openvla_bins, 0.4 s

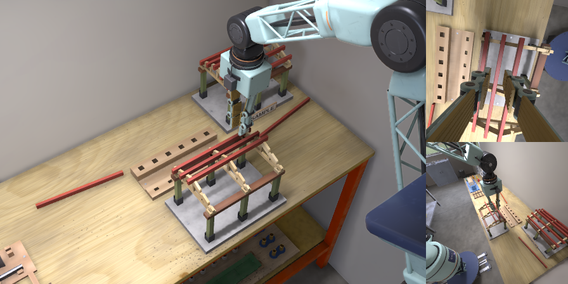R 78 -53 1511, -4 67 74, 63 59 -51, 26. Base. Camera 1379, 3 -66 -75

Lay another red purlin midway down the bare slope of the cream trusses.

165 96 188 129 124 123 38 128 128 128
